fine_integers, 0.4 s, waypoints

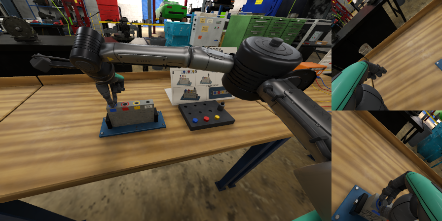R 563 68 128, 0 -1 -100, 100 -1 0, 7, tips 15 35 124, 24 56 125, 6 57 125, -10 43 56, -22 42 51. L 482 303 299, 0 0 -100, -100 0 0, 96, tips 15 12 123, 21 -106 124, 4 -106 125, -13 -107 122, -28 -104 102. Base. Head -15 28. Camera 179 -23 384, 74 -23 -64, -25 -97 5
56251,6821,12816,22316,21989,-113,683,1468,3469,12445,2418,5631,12522,558,5673,12509,-974,4272,5560,-2192,4152,5063,48191,30340,29899,22212,-22205,-8,9600,1508,1201,12308,2107,-10566,12423,400,-10620,12530,-1251,-10690,12154,-2811,-10440,10220,0,0,0,-2622,4887

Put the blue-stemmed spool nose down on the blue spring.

56200,6628,13416,22350,22014,-176,1467,1460,3008,12458,2414,6190,12543,558,6179,12528,-971,4184,5625,-2095,4017,5210,48207,30284,29952,22214,-22207,-6,9600,1508,1201,12308,2107,-10566,12423,400,-10620,12530,-1251,-10690,12154,-2811,-10440,10220,18,51,-3,-2616,4886
